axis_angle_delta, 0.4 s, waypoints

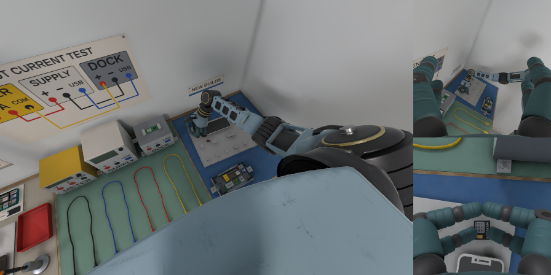R 510 -165 34, -4 50 -87, 100 8 0, 0, tips 19 -6 108, 19 7 108, -19 13 109, -19 -14 109. L 427 313 651, 25 -96 -7, -88 -26 40, 112, tips 19 66 131, 19 -66 131, -19 -66 131, -19 66 131. Base. Head -28 60. Camera 113 -30 720, 44 -24 -87, -48 -88 0

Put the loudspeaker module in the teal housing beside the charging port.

right position: -4.6 -2.1 1.7; rotation: -0.28 -0.41 0.87 27.9; gripper: 0.0; thumb: 0.0 0.1 -0.1; index: 0.0 -0.1 -0.1; middle: 0.0 -0.3 -0.2; ring: 0.0 0.4 -0.2
left position: 0.0 0.0 0.0; rotation: 0.54 -0.84 -0.09 0.1
base: 0.0 0.0 0.0
